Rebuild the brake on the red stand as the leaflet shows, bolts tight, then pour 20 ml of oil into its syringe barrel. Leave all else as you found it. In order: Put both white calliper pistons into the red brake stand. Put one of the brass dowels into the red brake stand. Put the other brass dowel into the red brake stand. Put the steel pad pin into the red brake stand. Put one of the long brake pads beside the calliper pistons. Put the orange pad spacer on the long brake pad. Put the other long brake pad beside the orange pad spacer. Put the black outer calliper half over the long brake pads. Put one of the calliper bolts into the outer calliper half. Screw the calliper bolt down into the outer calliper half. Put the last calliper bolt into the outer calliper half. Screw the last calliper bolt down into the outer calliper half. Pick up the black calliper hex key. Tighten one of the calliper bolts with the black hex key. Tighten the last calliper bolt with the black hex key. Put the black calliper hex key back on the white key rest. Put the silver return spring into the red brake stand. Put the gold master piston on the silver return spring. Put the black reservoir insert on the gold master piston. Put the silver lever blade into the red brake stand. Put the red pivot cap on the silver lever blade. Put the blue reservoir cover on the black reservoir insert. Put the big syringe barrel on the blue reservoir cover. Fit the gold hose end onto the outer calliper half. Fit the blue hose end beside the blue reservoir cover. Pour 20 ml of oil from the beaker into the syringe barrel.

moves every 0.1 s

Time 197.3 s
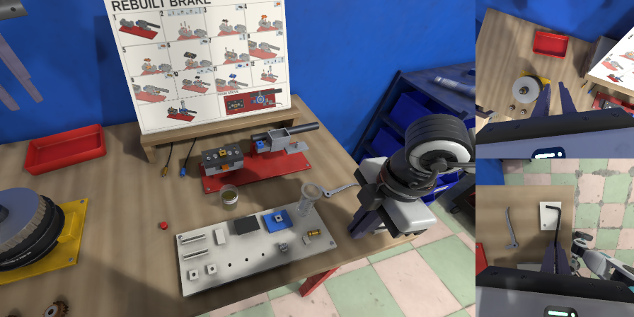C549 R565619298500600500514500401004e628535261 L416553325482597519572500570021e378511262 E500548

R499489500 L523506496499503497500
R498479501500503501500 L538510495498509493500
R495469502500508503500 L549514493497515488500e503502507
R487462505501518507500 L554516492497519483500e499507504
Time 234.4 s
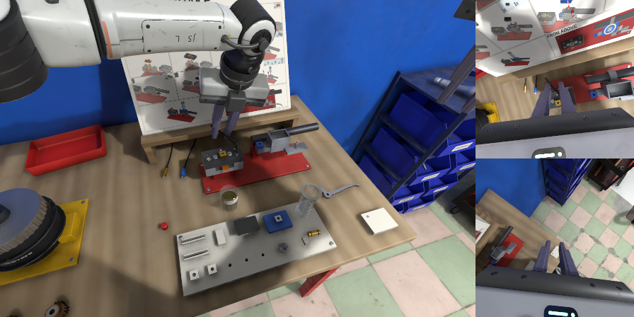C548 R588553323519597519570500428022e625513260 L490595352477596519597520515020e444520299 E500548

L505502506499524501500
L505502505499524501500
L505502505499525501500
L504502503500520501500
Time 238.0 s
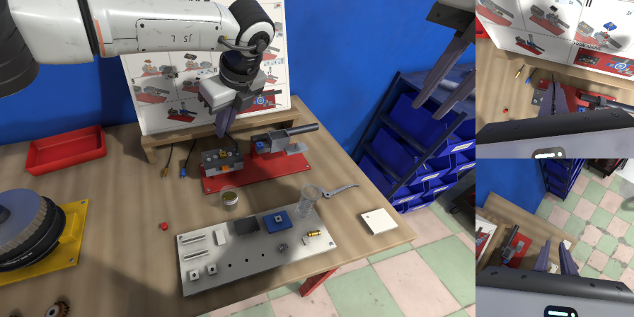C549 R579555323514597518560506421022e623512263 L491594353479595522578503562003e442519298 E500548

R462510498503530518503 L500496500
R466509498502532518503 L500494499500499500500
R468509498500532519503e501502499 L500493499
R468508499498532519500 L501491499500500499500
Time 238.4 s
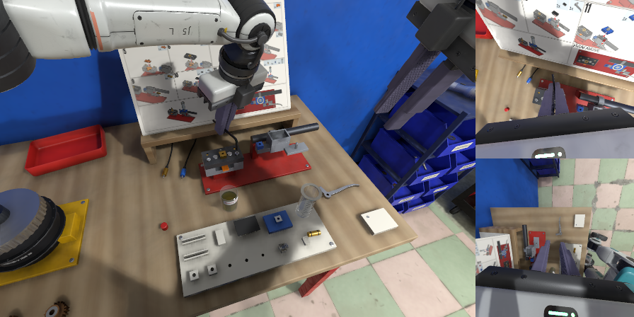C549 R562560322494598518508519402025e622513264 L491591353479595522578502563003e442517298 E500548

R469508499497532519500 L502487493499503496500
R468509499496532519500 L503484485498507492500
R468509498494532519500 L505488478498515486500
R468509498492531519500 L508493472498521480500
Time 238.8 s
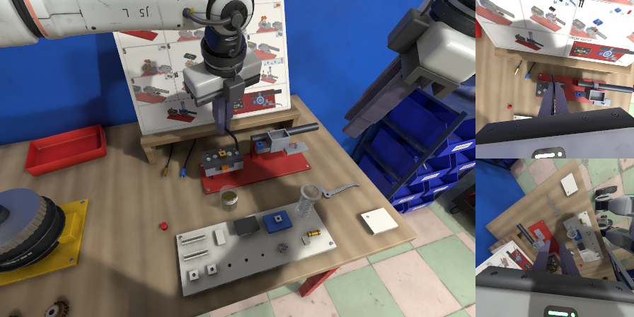C548 R548564322475595518457506410025e622516265 L493586346498597523586490549003e431514297 E500548

R468510499490531519500e502505500 L508497468499524477500
R469510499489530519500 L509500467501526475500
R469510499488529518500 L509502467504526474500
R469510499486529518500 L509502467506525474500e444532474
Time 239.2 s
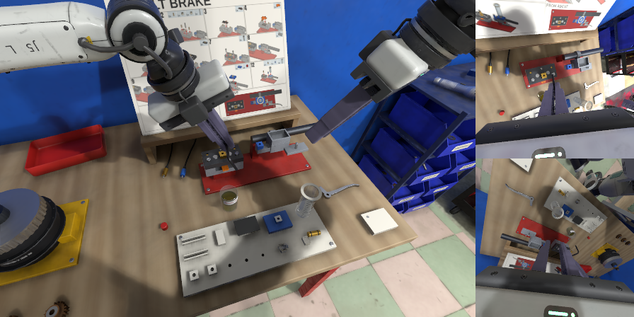C548 R534568321458589517424476439025e623519265 L497586331541589519589456514003e403523290 E500548

R469510500484529519500 L509503467509523475500
R469511500484528519500 L509503468511520477500
R469511500482527518500 L507504471508514483500
R469512500481526518500 L506503476505509490500
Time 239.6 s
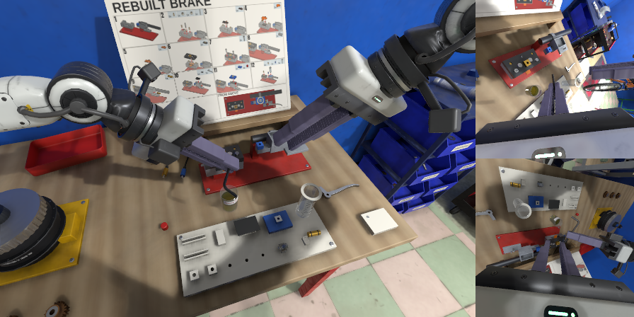C548 R522572321443581517418447478025e622522268 L500587319568571516573433487003e385537278 E500548

R466515500481523517500e493505510 L504502486502504495500
R464517501483519514500e490504514
R470516502489512509500 L500501500
R480513502495506504500
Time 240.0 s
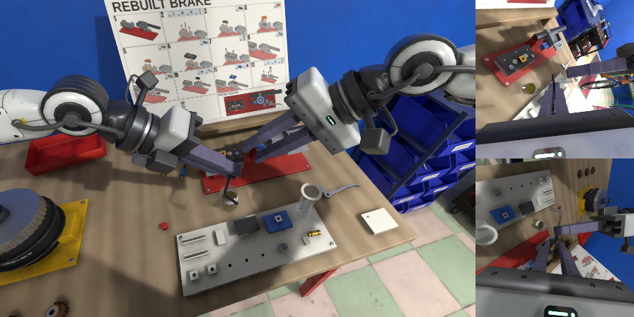C549 R506580322432571516430430516025e618525273 L501587316572568514569430483003e383539275 E500548

R491507501
R497502500
hold
hold
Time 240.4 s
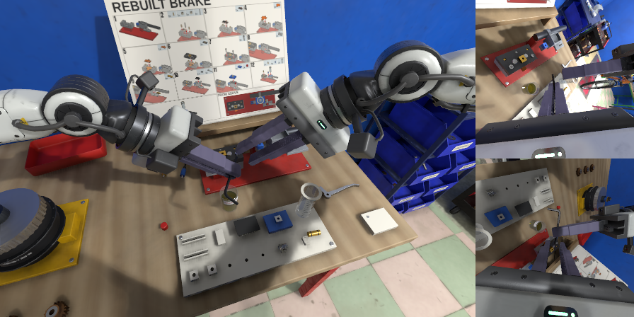C549 R505581322432571516431430517025e616525275 L501587316572568514569430483003e383539276 E500548

R496503503500500499500
R492507504499500498500
R491509504
R492509503
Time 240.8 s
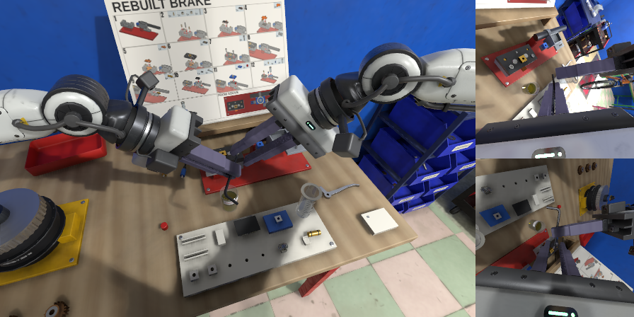C549 R501584323433573516430431518025e613525278 L501587316572568514569430483003e383539276 E500548

R493508502
R494507501
hold
R499501500
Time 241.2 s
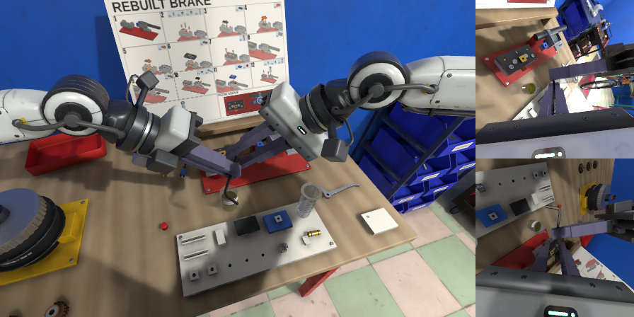C549 R499586324433573516430431518025e611526280 L501587316572568514569430483003e383539276 E500548

hold
hold
R500500500500500500475
hold
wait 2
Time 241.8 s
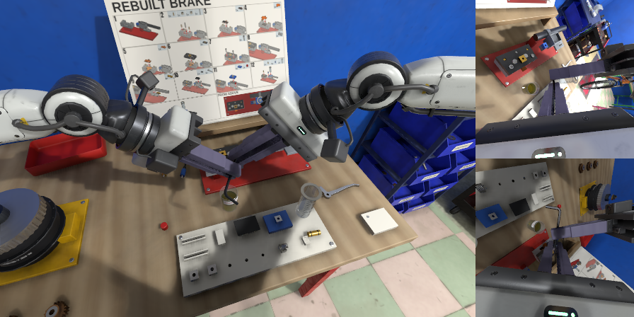C549 R499586324433573516430431518005e611526280 L501587316572568514569430483003e383539276 E500548

hold
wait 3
L500500500501500500516
hold
R500500500500500500500 L500500500500500500500
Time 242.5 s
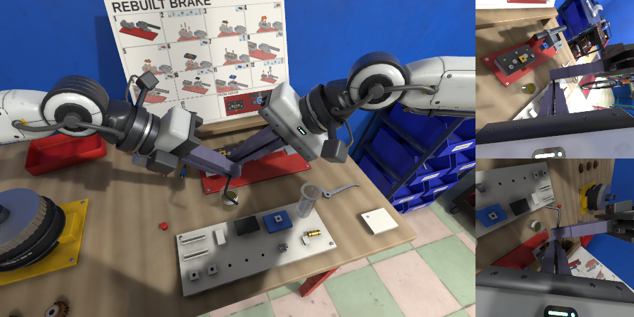C548 R499586324433572516430431517004e611526280 L501587316572568515569430483012e383539276 E500548

hold
hold
hold
R506499497501499500500 L495495499
R517498493502498499500 L485485497
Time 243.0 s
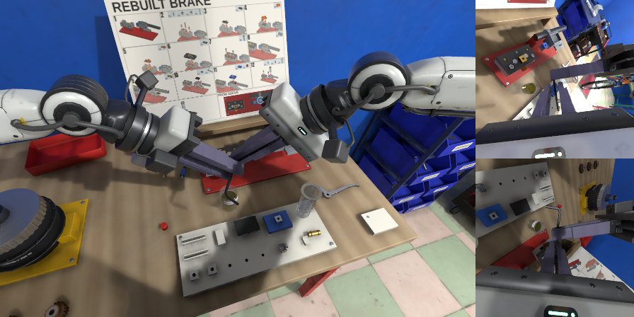C549 R500586323433572516429431517004e612526279 L500586316572568515569430483019e383539275 E500548

R529498489505493495500 L475478496500499501500
R538498485510484489500 L469478497498498503500
R542500484514478485500 L461478500495494507500
R542501484516474483500 L451477504490488514500e492475486
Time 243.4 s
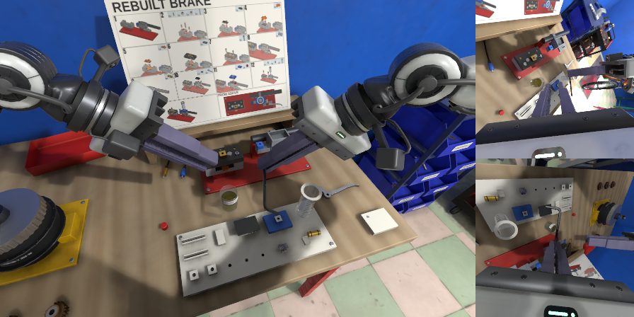C549 R516586317441579514420441492004e621526271 L486577315568572516574433488019e376535266 E500548

R540503485515472483500 L443476506488482519500
R539504485514471483500 L440477507488479522500
R539506485513470483500e507494487 L439479508489477522500
R539508486511469483500 L439480509491476522500
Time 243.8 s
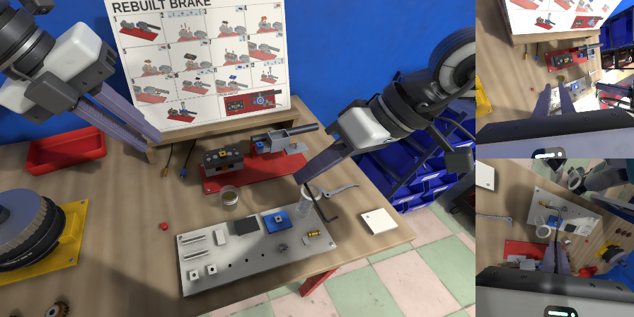C549 R533587311457590510422469446004e625524264 L461567318538591518588458522019e375523263 E500548

R538510486509468483500 L438481510494475523500
R538512486508468484500 L438481511496474523500e509477503
R537515486506468485500 L438481511499475522500e508479501
R535519486505467485500 L439481510501477520500e505485499
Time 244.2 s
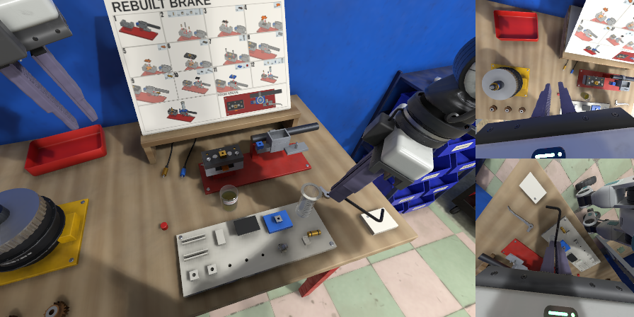C549 R549592304475597506452493412004e628525259 L434558322501598519582488556019e378515264 E500548

R531524488503467485500 L446484509501482516500e502491498
R528529489501467486500 L458488508501490509500e498497496
R524533491500470488500 L473493506501496504500e497499495
R517537493500476490500 L488497503e498500497
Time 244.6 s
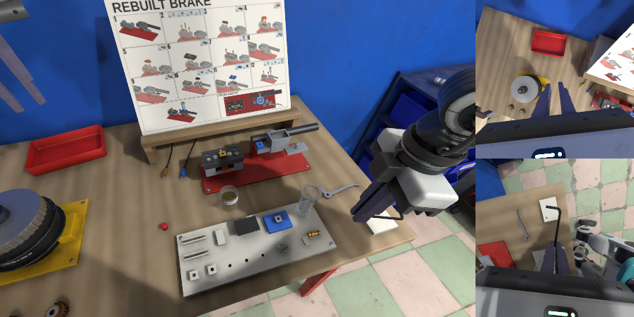C549 R562605300494600501499501400004e629528259 L416553325483597519572499570019e377513262 E500548

R510534496500485494500
R505524499500493497500
R502512500
R500504500
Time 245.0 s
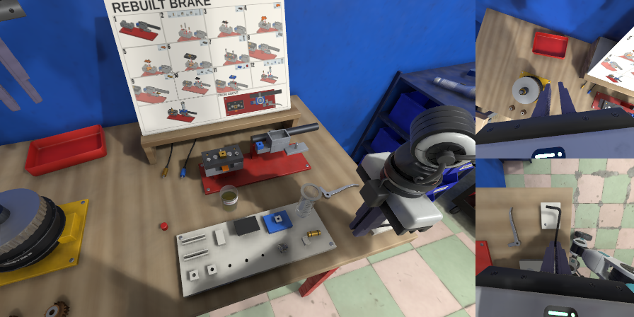C549 R565616298500600500514500401004e628531261 L415553325483597519572499570019e377513262 E500548

hold
hold
R499503500
R499506500
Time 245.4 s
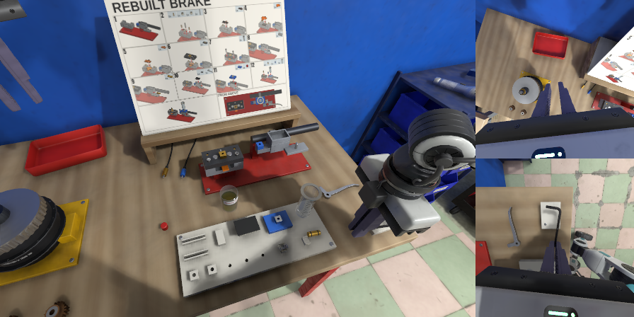C548 R565617298500600500513500401004e628531262 L415553325482597519572499570019e377513262 E500548

R500508500
R500508500
R500506500
hold
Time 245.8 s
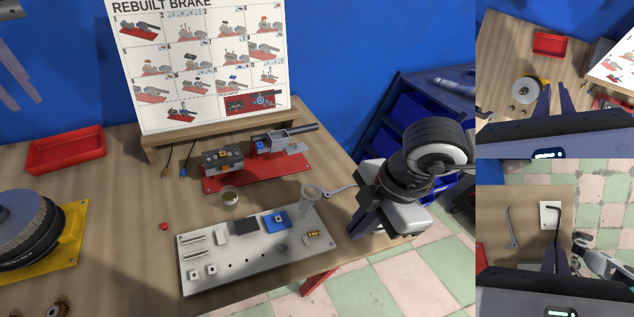C549 R565620298500600500513500401004e627532262 L415553325482597519572499570019e377513262 E500548

hold
R500500500499499501520
hold
R500501500500500500500
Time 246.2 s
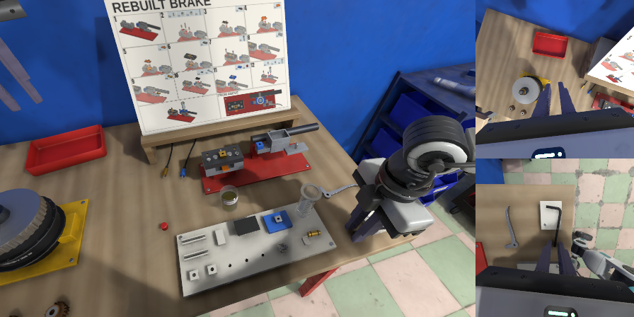C549 R565620299500600499514500401024e627532262 L415553325482597519572499570019e377513262 E500548

hold
R500498500
R500490500
R498481500
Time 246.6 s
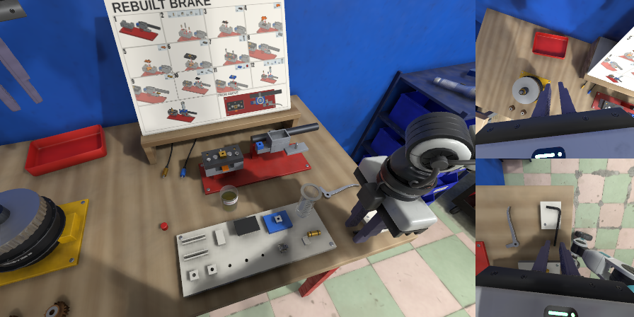C549 R565617298500600500514500401024e627532262 L415553325482597519572499570019e377513262 E500548

R489474498
R476472495e488485515
R458475492500499500500e477481529
R444480488500498500500e465482540
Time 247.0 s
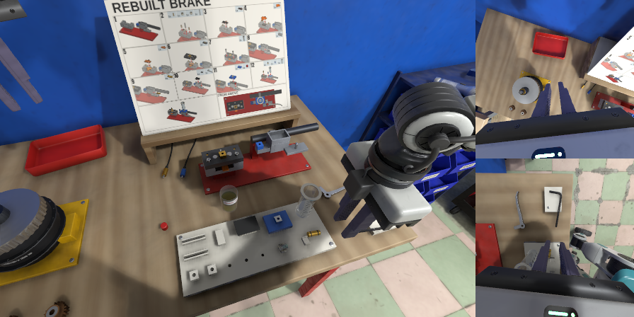C548 R551606296500600500515500401024e622526268 L415553325482597519572499570019e377513262 E500548

R439489487500498500500e456486544
R443498487e454492540
R459507491499499501500e466499527
R477513495
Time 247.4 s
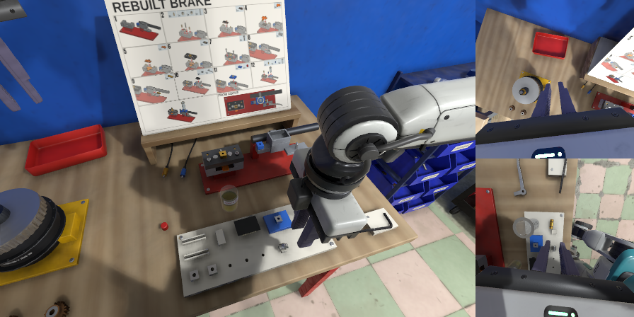C549 R530606291501600500517500401024e604521285 L415553325482597519572499570019e378513262 E500548

R490510498
hold
hold
hold
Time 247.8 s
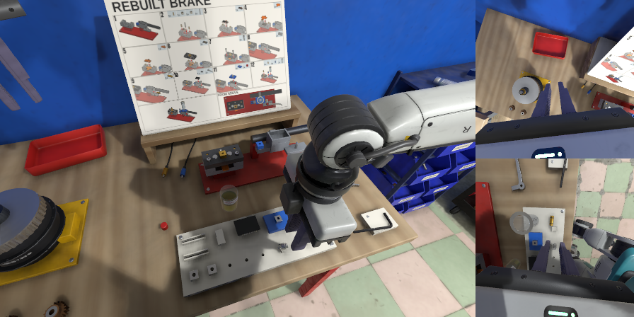C548 R528607291500600499517499401024e601523287 L415553325482597519572499570019e378513262 E500548

R500506500501506500500
R500512500501511500500
R500514499500508500500
R500514499
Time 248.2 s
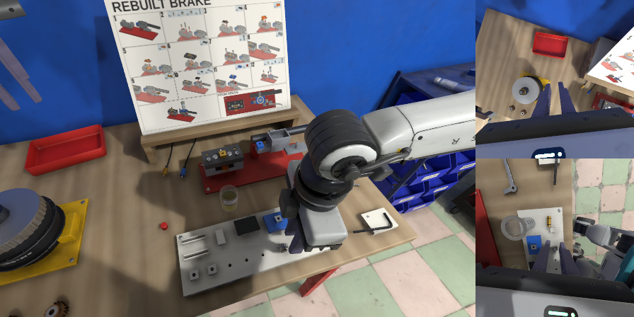C549 R528612291500600500506500400024e601525288 L415553325483597519572499570019e377513262 E500548

R500512500
R500510500
hold
hold
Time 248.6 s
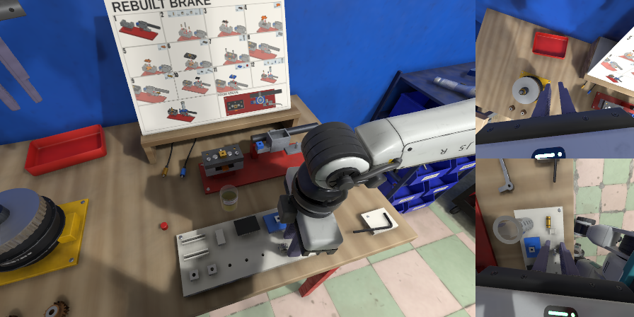C549 R528616291500600500506500400024e600527288 L415553325483597519572499570019e377513262 E500548

hold
R500500500500500500476
hold
hold
hold
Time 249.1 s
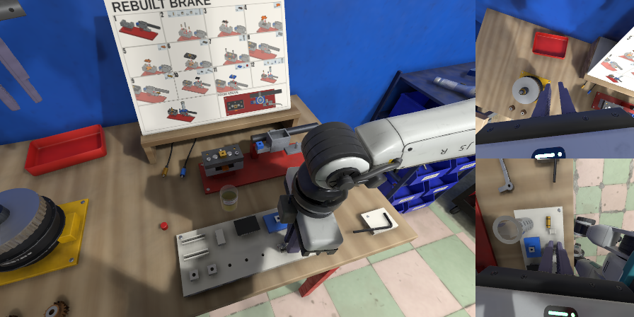C548 R528616291500600500506500400009e600527288 L415553325483597519572499570019e377513262 E500548

hold
hold
R500496501
R500489501
R503480501
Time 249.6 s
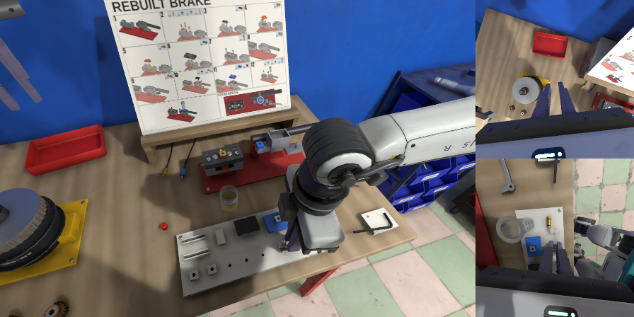C549 R528613291500600500506500400009e601526288 L415553325483597519572499570019e377513262 E500548

R509474502498501501500
R520470504494502501500
R533467507489504501500
R543467510486506501500
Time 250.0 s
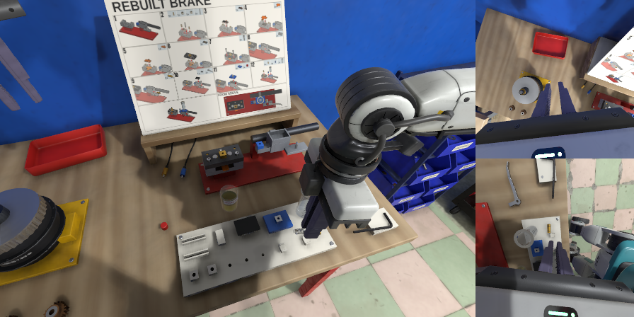C548 R535602292498600494504494400009e610522280 L415553325483597519572499570019e377513262 E500548

R548471511485507500500e526497475
R550474512484507500500e519499480
R551476512484506499500e512499486
R551479512484506499500 L500501500
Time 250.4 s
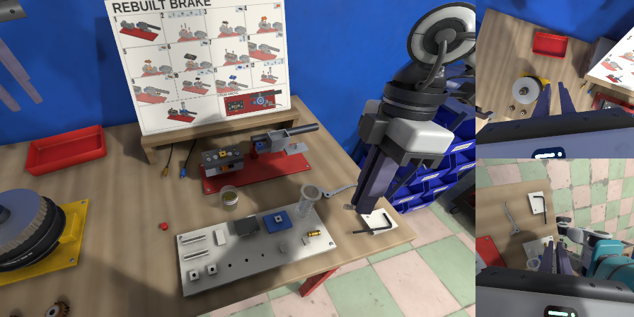C548 R559589298494595469493469405009e620522270 L415553325483597519572499570019e377513262 E500548

R551481512485505499500
R545484510489504498500
R534489508494502498500
R521494505
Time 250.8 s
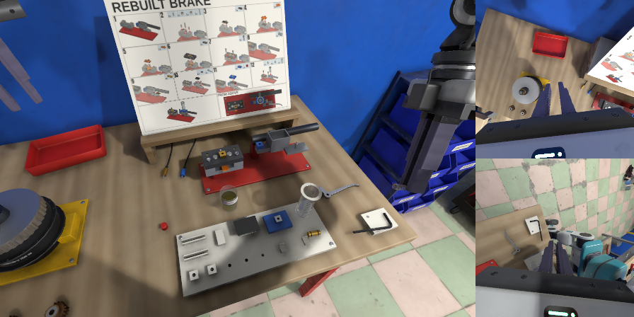C549 R577581302492588454487453412009e622523269 L415553325483597519572499570019e377513262 E500548

R509498502
R502500501500500499500
hold
hold
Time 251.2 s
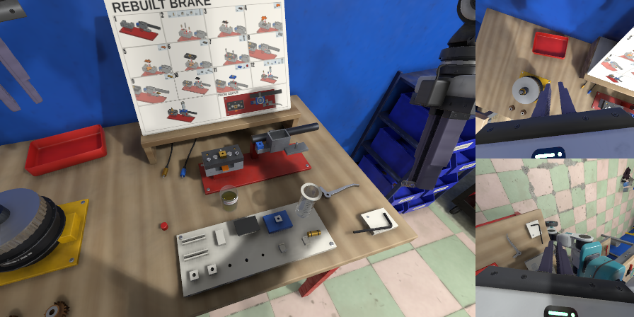C548 R580580303493588454487453413009e622523268 L415553325483597519572499570019e377513262 E500548

hold
B500500501
B500500508
B500500522
R499500500 L499500500 B500500538
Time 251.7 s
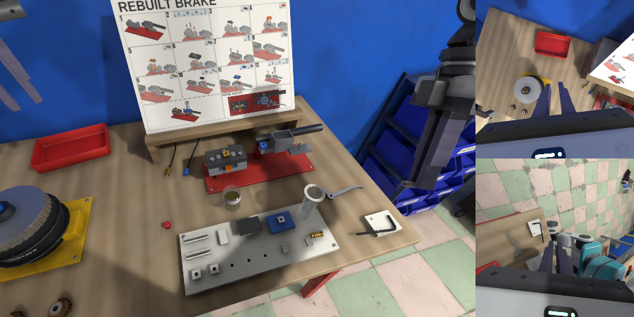C549 R580581303492588454487453413009e621523268 L415553325482596519572499570019e377513262 E500548

L498500499 B500500552
R499500501 L498500499500499500500 B500500562
R499500501 B500500567
B500500569
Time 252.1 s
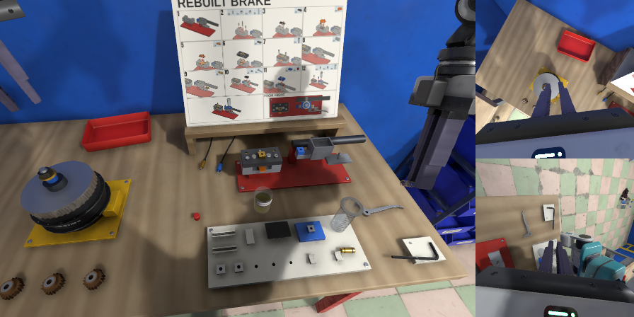C549 R579581303493588454487453413009e621523269 L415553325482596519571499570019e377513261 E500548

B500500567
B500500561
B500500551
B500500538
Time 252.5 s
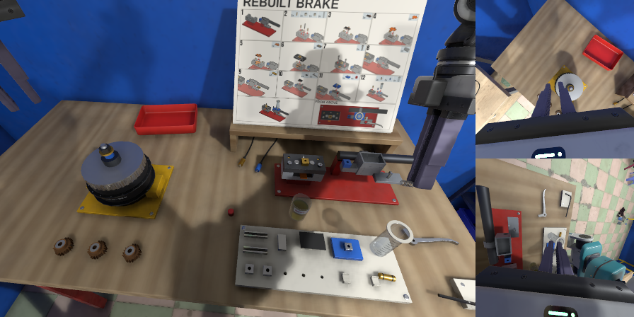C549 R579581303493588454487453413009e621523269 L415553325482597519571499570019e377513261 E500548

R501500499 L501500500 B500500523
hold
R501500499 L502500501
hold
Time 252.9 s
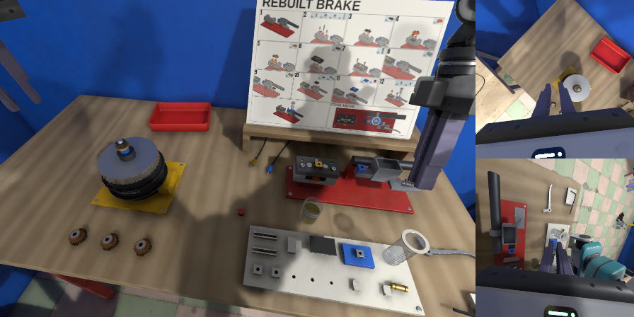C548 R579581303493588454487453413009e622523269 L415553325482597519571499570019e377513262 E500548

hold
R500500500
hold
hold
R510503509e497495502
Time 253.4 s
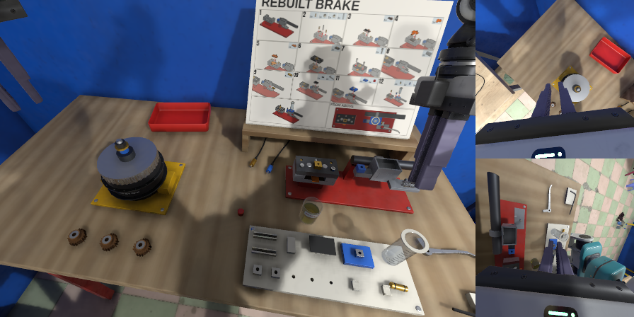C549 R580581303493588454487453413009e622523268 L415553325482597519571499570019e378513262 E500548

R522508520e494495506
R532514531e489496512
R538522538e484501518
R535529538e480508524
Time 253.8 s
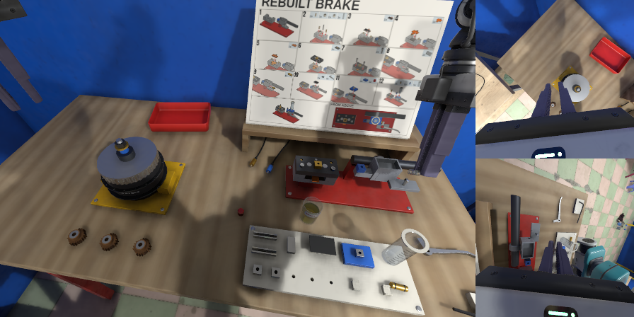C548 R590585312492588453487452413009e617522274 L415553325482596519571499570019e378513262 E500548

R527534532
R514531521
R502525510
R498515504501500499500
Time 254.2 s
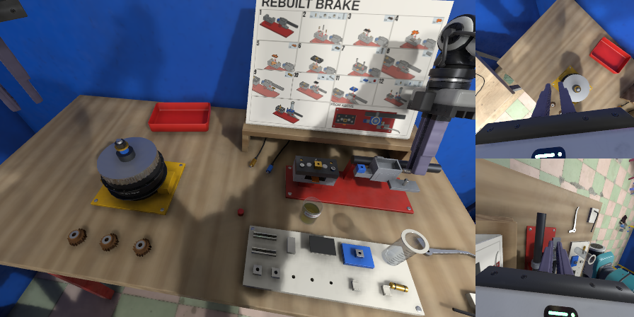C549 R599599324492588453487453413009e610528282 L415553325482596519571499570019e378513262 E500548

hold
hold
hold
R499501499
R499503499
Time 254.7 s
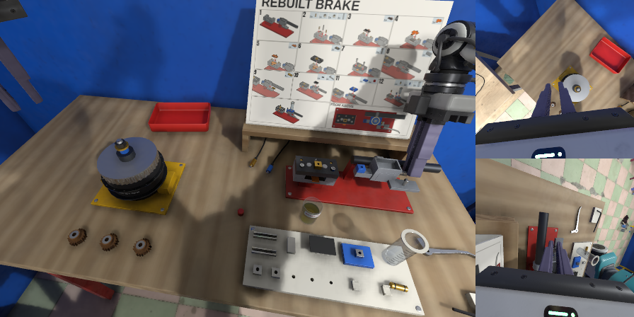C549 R599601324493588454486453413009e610529282 L415553325482597519571499570019e378513262 E500548

R499505500
R498505500
R497503500
R496501500
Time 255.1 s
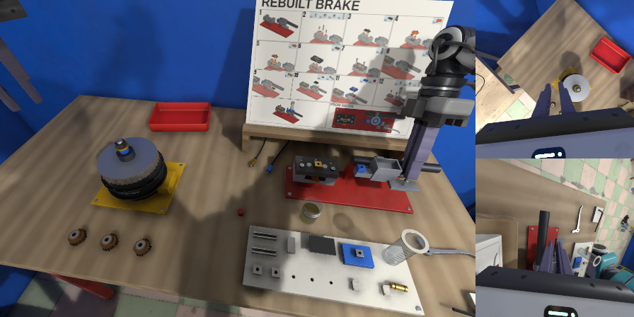C549 R598603324493588454486453413009e610529282 L415553325482597519571499570019e378513262 E500548

R495500501
R494500501
R492500501
R499500500500500500500
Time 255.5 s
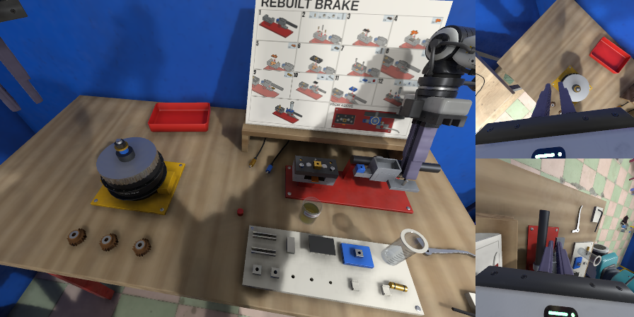C548 R597603324494588453486453413009e609529282 L415553325482596519571499570019e377513262 E500548

R499500500500500501500
hold
hold
hold
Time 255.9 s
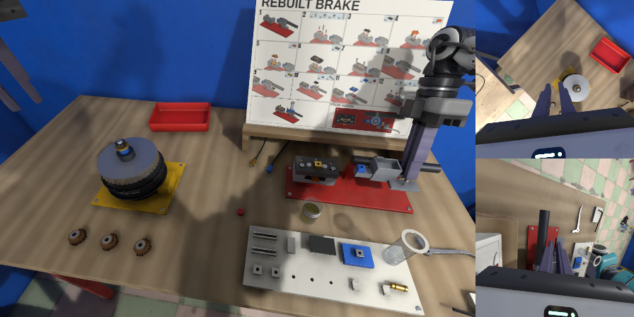C548 R598603324494588453486453413009e610529282 L415553325482596519571499570019e377513262 E500548

hold
R500499501500500501500
R502497501
R502498501
hold
